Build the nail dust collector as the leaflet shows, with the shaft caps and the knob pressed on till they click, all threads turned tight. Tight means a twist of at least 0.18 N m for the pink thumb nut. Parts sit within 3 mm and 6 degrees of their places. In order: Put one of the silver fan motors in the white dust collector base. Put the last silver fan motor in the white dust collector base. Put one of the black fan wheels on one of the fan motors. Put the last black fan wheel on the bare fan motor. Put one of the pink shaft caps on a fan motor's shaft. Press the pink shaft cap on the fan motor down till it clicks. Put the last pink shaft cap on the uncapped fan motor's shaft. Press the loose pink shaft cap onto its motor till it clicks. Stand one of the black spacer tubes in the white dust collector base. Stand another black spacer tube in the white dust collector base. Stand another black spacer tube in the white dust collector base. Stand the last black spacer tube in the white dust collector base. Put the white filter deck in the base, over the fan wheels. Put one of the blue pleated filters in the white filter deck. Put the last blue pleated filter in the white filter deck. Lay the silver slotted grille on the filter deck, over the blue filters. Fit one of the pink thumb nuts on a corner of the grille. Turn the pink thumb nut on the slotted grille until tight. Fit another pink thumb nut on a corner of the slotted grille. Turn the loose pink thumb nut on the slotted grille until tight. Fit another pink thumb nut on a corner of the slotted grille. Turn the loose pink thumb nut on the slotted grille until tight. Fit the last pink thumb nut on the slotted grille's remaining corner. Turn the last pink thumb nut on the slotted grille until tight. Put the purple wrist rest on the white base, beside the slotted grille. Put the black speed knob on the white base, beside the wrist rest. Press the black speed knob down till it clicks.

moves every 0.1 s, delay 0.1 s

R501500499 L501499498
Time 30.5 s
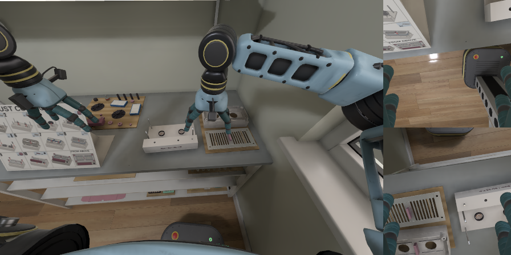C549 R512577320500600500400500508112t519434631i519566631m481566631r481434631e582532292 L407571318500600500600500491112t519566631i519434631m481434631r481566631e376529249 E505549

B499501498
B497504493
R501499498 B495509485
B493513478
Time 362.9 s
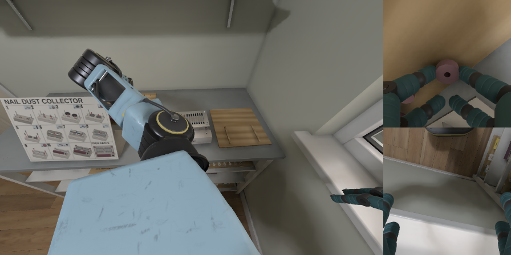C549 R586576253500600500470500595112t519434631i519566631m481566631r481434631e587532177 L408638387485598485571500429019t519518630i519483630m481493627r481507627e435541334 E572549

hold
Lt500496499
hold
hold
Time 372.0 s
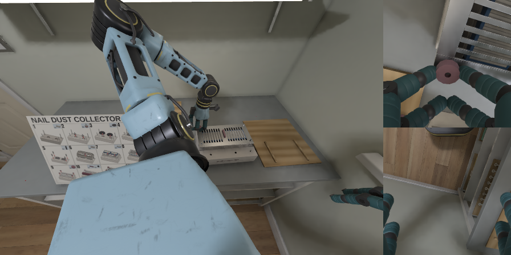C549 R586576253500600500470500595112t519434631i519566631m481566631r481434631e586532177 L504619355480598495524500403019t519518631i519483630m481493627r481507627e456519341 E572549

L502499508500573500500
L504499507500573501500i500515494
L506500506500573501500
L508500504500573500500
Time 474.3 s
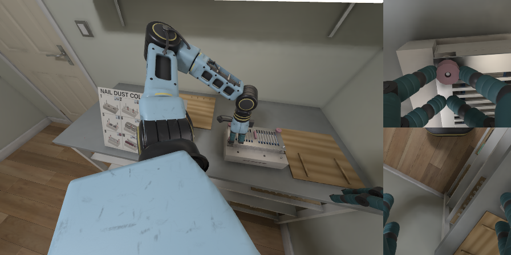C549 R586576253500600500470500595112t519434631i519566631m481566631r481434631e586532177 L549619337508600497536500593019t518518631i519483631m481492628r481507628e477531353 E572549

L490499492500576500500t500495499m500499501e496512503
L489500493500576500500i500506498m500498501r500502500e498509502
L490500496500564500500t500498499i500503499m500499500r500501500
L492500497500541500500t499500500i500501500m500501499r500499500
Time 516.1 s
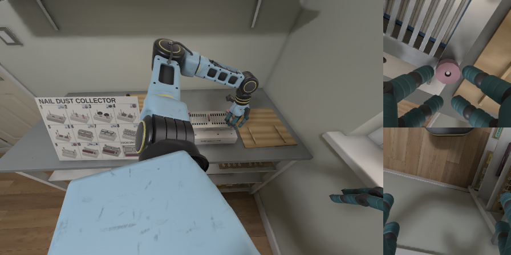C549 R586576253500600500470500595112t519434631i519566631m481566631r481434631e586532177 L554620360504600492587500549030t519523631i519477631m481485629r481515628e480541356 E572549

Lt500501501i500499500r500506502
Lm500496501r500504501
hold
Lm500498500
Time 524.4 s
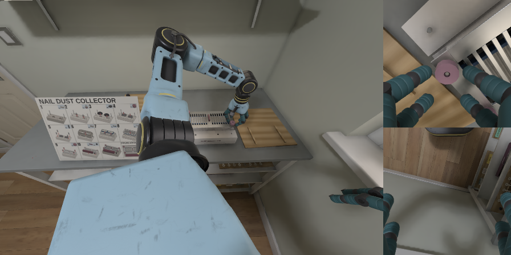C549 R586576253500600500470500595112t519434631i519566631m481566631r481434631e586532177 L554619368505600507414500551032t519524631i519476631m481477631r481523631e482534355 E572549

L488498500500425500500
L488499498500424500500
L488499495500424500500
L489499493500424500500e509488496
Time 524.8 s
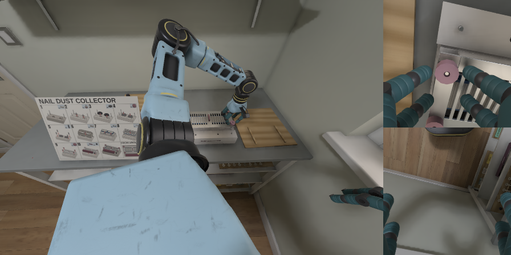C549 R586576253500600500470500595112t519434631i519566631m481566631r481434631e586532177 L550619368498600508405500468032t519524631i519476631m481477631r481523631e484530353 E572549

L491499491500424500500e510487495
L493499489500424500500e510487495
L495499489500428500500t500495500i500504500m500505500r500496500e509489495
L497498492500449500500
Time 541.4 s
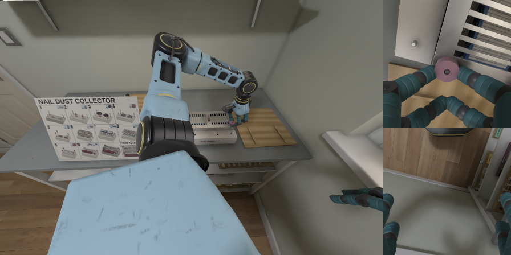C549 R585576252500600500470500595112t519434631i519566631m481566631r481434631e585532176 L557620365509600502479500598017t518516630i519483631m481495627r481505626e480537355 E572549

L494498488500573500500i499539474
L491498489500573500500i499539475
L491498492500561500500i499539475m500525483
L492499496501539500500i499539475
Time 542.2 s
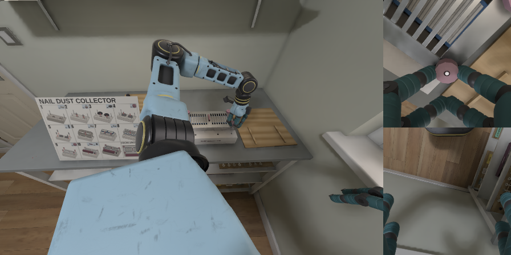C549 R585576253500600500470500595112t519434631i519566631m481566631r481434631e586532177 L555620361507600494575499567017t519516630i519483631m481495627r481505626e478541356 E572549

hold
hold
L494498497500525500500
L491499496501545500500
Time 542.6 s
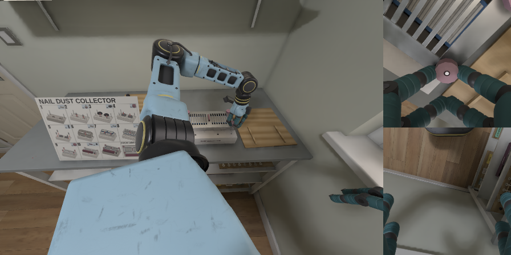C549 R585576253500600500470500595112t519434631i519566631m481566631r481434631e586532177 L555620361506600493575500566017t519516630i519483631m481495627r481505626e479541356 E572549

L492499496501543500500
L494499497501527500500
hold
hold
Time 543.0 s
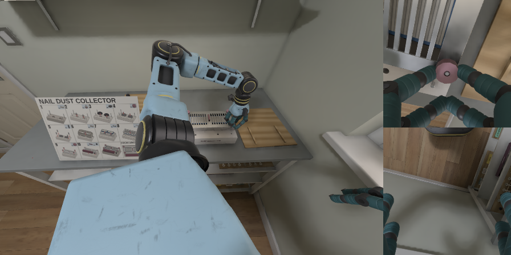C549 R585576253500600500470500595112t519434631i519566631m481566631r481434631e586532177 L553620360503600492595499530017t520516630i519483631m481495627r481505626e478542356 E572549

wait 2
Lt499486495i500522490m500513493r500487493
Lt499500500i500499500m500501500r500501500
Lt500502500i500498500m500498500r500502500
Lt500504500i500496500m500496500r500504500
Lt500506500i500494500m500489501r500510501
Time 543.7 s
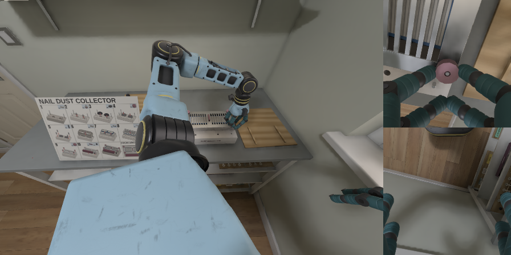C549 R586576253500600500470500595112t519434631i519566631m481566631r481434631e586532177 L553620360503600492596499529021t520519631i519481631m481493628r481507627e479542356 E572549

L499499499t499507500i500494500m500487503r500513503
Lt498504500i500497500m500488503r500513503
Lt498501500m500491502r500509503
L499491499r500506502
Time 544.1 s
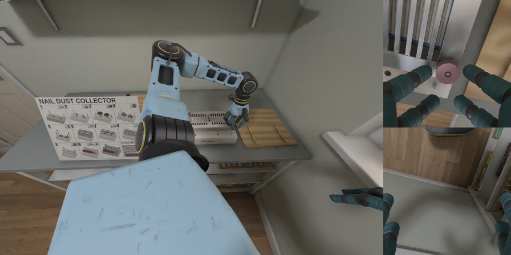C549 R586576253500600500470500595112t519434631i519566631m481566631r481434631e586532177 L553620360503600492596499529033t520525631i519476631m481482630r481518629e479542356 E572549

L499478499t500499500m500496501
L499463498t500508500i500491500m500489501r500511500
L499450498
L498447498r500509500
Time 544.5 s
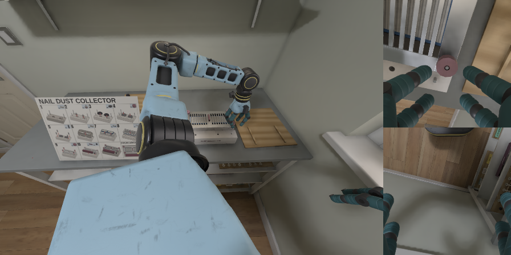C549 R586576253500600500470500595112t519434631i519566631m481566631r481434631e586532177 L553614360503600492596499528034t519526631i519475631m481476631r481524631e477542356 E572549

L498452499
L498464499m500498500
hold
hold
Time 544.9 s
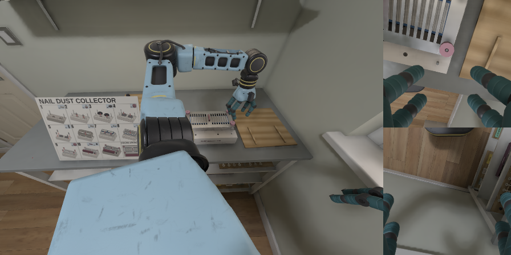C549 R586576253500600500470500595112t519434631i519566631m481566631r481434631e586532177 L553599360504600492596499528049t519533631i519467631m481468631r481532631e475541356 E572549

hold
hold
hold
B497501500
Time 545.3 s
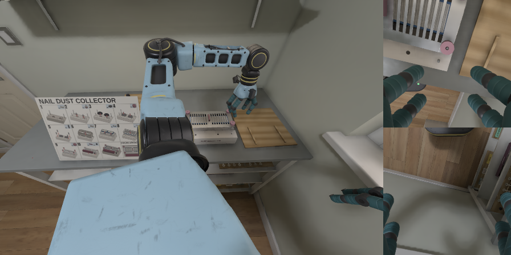C549 R586576253500600500470500595112t519434631i519566631m481566631r481434631e586532177 L553597360503600492596499528049t519533631i519467631m481468631r481533631e475540355 E572549

B490504500
B479509499
B468514499
B458518499
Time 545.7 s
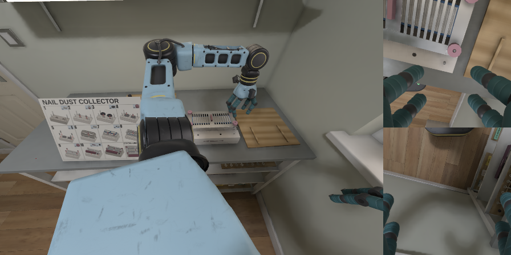C549 R585576253499600500470500595112t519434631i519566631m481566631r481434631e586532177 L552597360503600492596500528049t519533631i519467631m481468631r481533631e474540355 E572549

B450522499
B445524499
B442525499
B441526499
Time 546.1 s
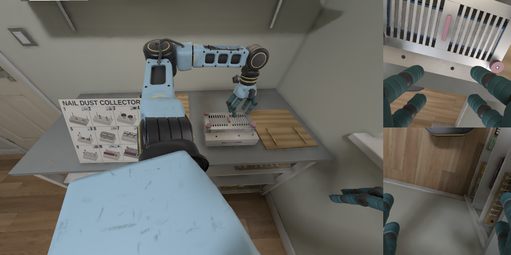C549 R585576253500600500470500595112t519434631i519566631m481566631r481434631e589532176 L553597360503600492596499528049t519533631i519467631m481468631r481533631e478541355 E572549

B441525499
B445524499
B451521499
B458518499
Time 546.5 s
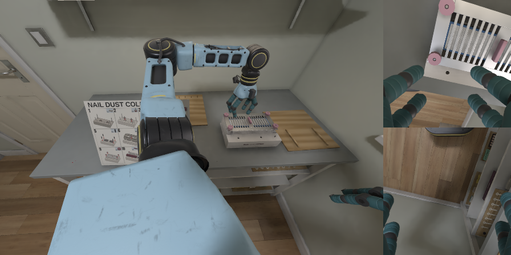C549 R586576253500600500470500595112t519434631i519566631m481566631r481434631e587532177 L554597360503600492596499528049t519533631i519467631m481467631r481533631e477540355 E572549

B467514500
B478510500
B489505500
hold
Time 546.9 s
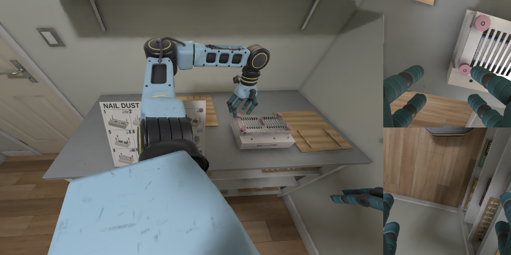C549 R586576252500600500470500595112t519434631i519566631m481566631r481434631e588532176 L554597360503600492596499528049t519533631i519467631m481467631r481533631e477540355 E572549

hold
hold
hold
L496498499
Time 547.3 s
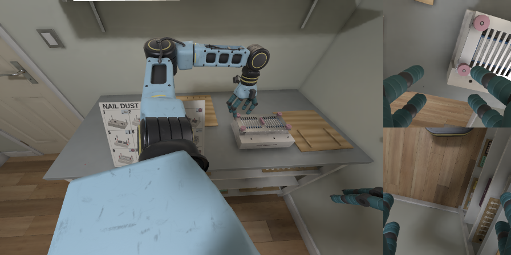C549 R586576253500600500470500595112t519434631i519566631m481566631r481434631e586532177 L553597360503600492596500528049t519533631i519467631m481467631r481533631e475540355 E572549

hold
hold
hold
hold
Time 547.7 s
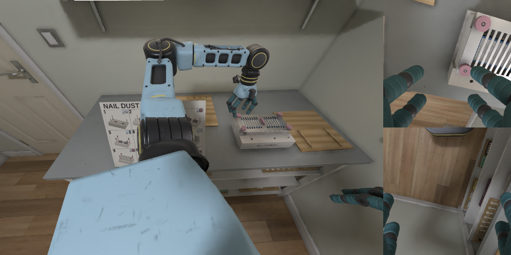C549 R586576253500600500470500595112t519434631i519566631m481566631r481434631e586532177 L553597360503600492596499528049t519533631i519467631m481467631r481533631e475540355 E572549

L498501499
L496504499500499501500e501495499
L494509499500497502500e502489498
L490514500500495504500e502485497
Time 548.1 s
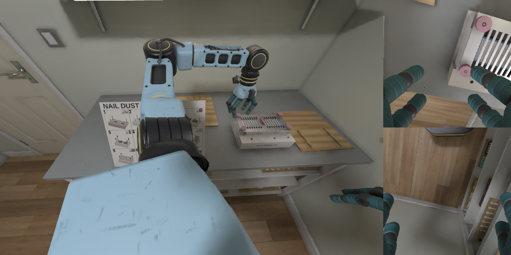C549 R586576253500600500470500595112t519434631i519566631m481566631r481434631e586532177 L553598360502600492596500529049t519533631i519467631m481467631r481533631e475539355 E572549

L485518503500492505500e500482496
L478522507500489506500e498478494
L469524512501486507500e496475492
L459524518502482507500e494473490
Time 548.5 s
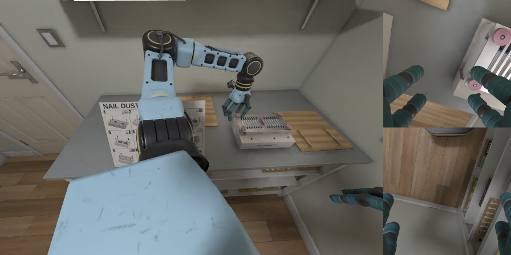C549 R586576253500600500470500595112t519434631i519566631m481566631r481434631e586532177 L548604361498600491592505538049t519533631i519467631m481467631r481533631e475535354 E572549

L449523524503477507500e488471487
L439521529503472506500e484470484
L429518532504468505500e480471482
L420515533505465503500
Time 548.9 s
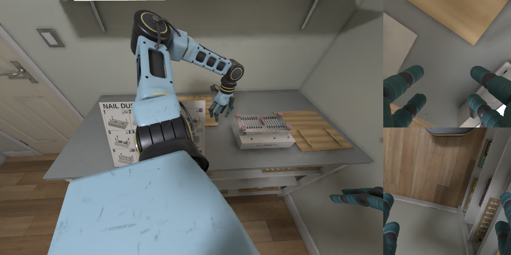C549 R586576253500600500470500595112t519434631i519566631m481566631r481434631e586532177 L531612370493599492579510561049t519533631i519467631m481467631r481533631e471525350 E572549

L413512532505463502500
L410509527505461501500
L410507521505461500500
L413506513505463499500
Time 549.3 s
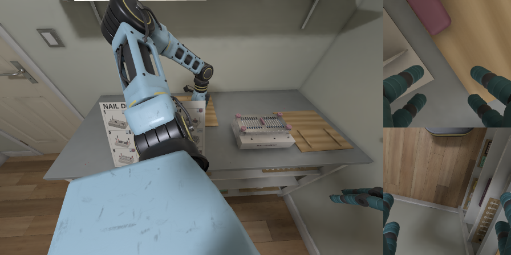C549 R586576253500600500470500595112t519434631i519566631m481566631r481434631e586532176 L504617380495600494546508588049t519533631i519467631m481467631r481533631e462517343 E572549

L420506507505466498500
L430506501504470498500
L443505497504475498500
L457504496503481499500
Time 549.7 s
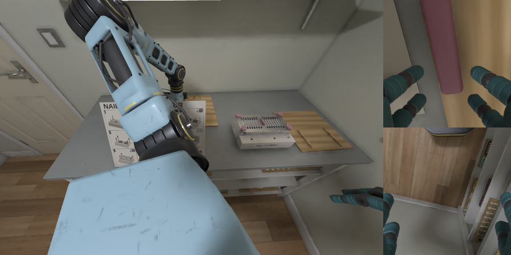C549 R586576253500600500470500595112t519434631i519566631m481566631r481434631e587532177 L477619383500600498506502600049t519533631i519467631m481467631r481533631e451513333 E572549

L473503496502488500500
L486501497
L494500498
L498499498500499500500
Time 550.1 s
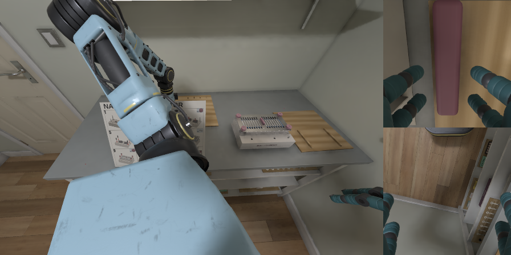C549 R586576253500600500470500595112t519434631i519566631m481566631r481434631e587532177 L470620383500600500496500600049t519533631i519467631m481467631r481533631e449512331 E572549

hold
hold
hold
L499508499
L499517500
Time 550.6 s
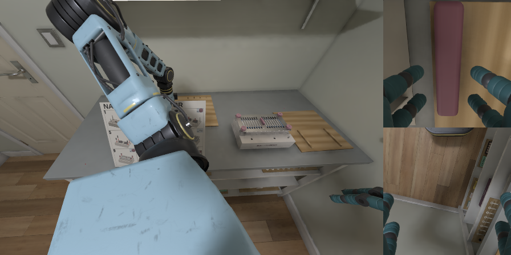C549 R586576253500600500470500595112t519434631i519566631m481566631r481434631e586532177 L470620383500600500495500600049t519533631i519467631m481467631r481533631e449512331 E572549

L499525500
L500527500
L500524499
L500519499
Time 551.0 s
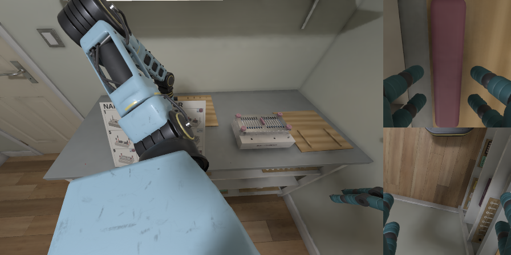C549 R586576253500600500470500595112t519434631i519566631m481566631r481434631e586532177 L470628383500600500495500600049t519533631i519467631m481467631r481533631e450517335 E572549

L500511498
hold
hold
L499500499t500494500i500506500m500506500r500494500
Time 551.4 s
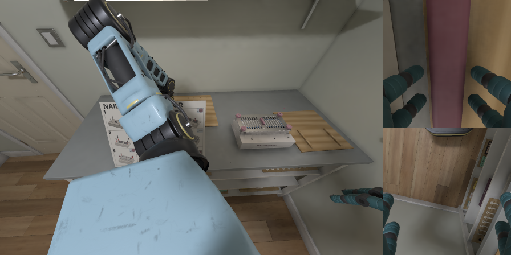C549 R586576253500600500470500595112t519434631i519566631m481566631r481434631e586532177 L470632383500600500495500600049t519533631i519467631m481467631r481533631e450519337 E572549

Lt500496500i500503500m500503500r500497500
Lt500495500i500509499m500509499r500491499
Lt500496500i500505500m500505500r500496500
Lt500495500i500505500m500505500r500495500
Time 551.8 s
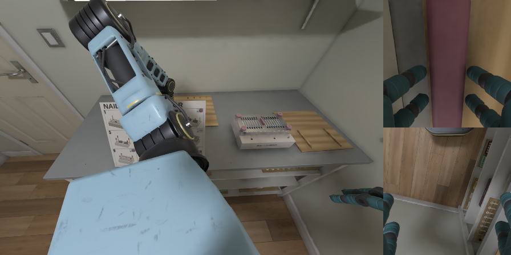C549 R586576253500600500470500595112t519434631i519566631m481566631r481434631e586532177 L470632383500600500495500600042t519529631i519471631m481471631r481529631e450519337 E572549

Lt500499500i500501500m500501500r500499500
Lt500494498i500510497m500511497r500489497
Lt500488497i500520494m500520494r500480494
Lt500484495i500526491m500526491r500475491
hold
Li500524491m500524491
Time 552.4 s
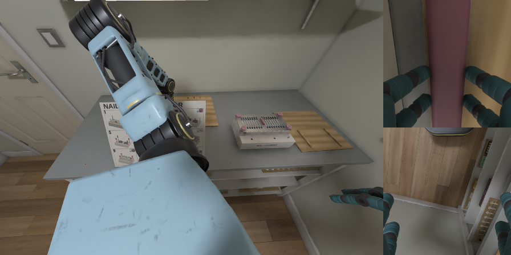C549 R586576253500600500470500595112t519434631i519566631m481566631r481434631e586532177 L470633383500600500495500600034t519525630i519475631m481475631r481525631e450519337 E572549

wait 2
L500486499
L504473500
L516463501
L531460501
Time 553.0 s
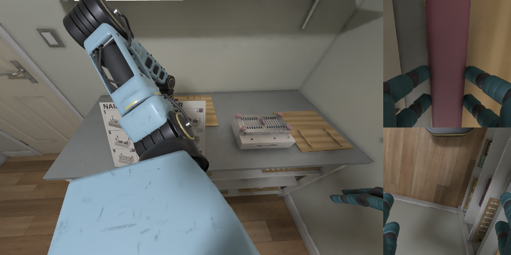C549 R586576252500600500470500595112t519434631i519566631m481566631r481434631e586532176 L471628383500600500495500600034t519525630i519475631m481475631r481525631e450517335 E572549

L545461500e513485496
L554463496e517486499
L559467491e520487501
L562471485
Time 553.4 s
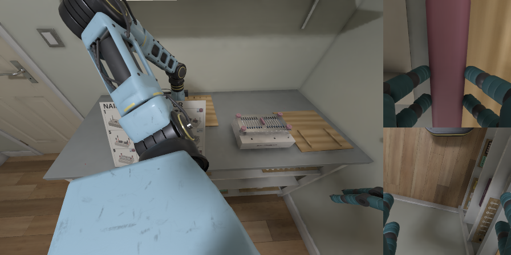C549 R586576253500600500470500595112t519434631i519566631m481566631r481434631e586532177 L485615383500600500495500600034t519525630i519475631m481475631r481525631e453511333 E572549

L563475480e515496506
L563477477e512501509
L563479474
L563481472
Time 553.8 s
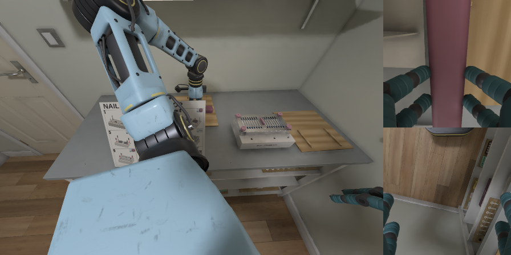C549 R586576253500600500470500595112t519434631i519566631m481566631r481434631e586532177 L508606376499600500495500600034t519525630i519475631m481475631r481525631e460509335 E572549

L563482471
L563482469e528501512
L563482469e532501512
L562483468e536501511
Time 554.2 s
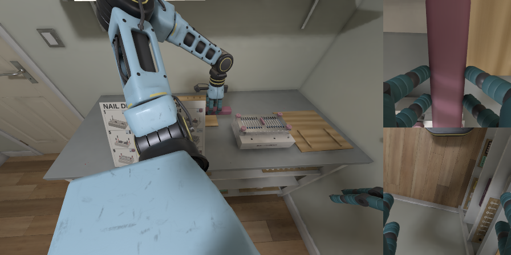C549 R586576253500600500470500595112t519434631i519566631m481566631r481434631e586532177 L527601368499600501495499600034t519525630i519475631m481475631r481525631e465509337 E572549

L562483469499501499500e540501510
L563483470e541505511
L564484470e544508511
L564485471e546511510
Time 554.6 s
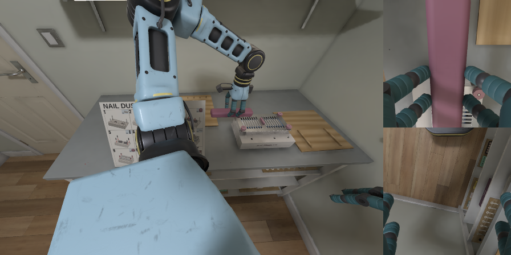C549 R586576253500600500470500595112t519434631i519566631m481566631r481434631e586532177 L547595358498600500496500600034t519525630i519475631m481475631r481525631e478508340 E572549

L565488473e550511507
L565492475e553515505
L564502477e555522504
L561514480e554529503
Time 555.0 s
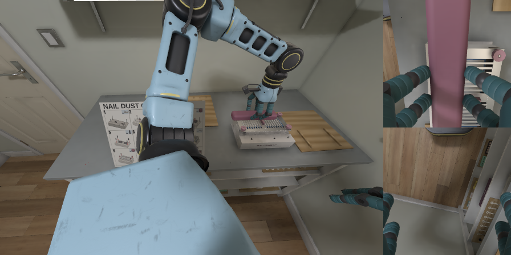C549 R586576253500600500470500595112t519434631i519566631m481566631r481434631e586532177 L571592349498600500496500600034t519525630i519475631m481475631r481525631e499513343 E572549

L551530485e550530501
L540544490
L526552494
L516553497
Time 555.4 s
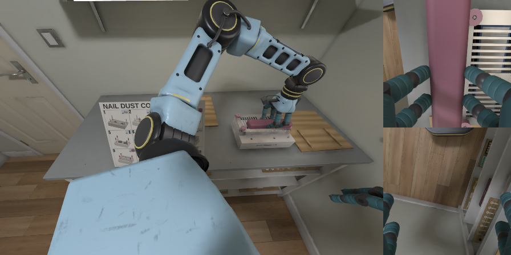C549 R585576253500600500470500595112t519434631i519566631m481566631r481434631e586532177 L586604345498600500496500600034t519525630i519475631m481475631r481525631e514522342 E572549

L507543498
L502531499
L500517500
hold
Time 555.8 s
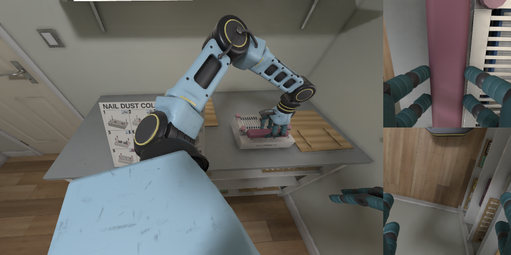C549 R585576253500600500470500595112t519434631i519566631m481566631r481434631e586532177 L588616345499600499496500600034t519525630i519475631m481475631r481525631e519527342 E572549

hold
hold
hold
L498502499
L498505499
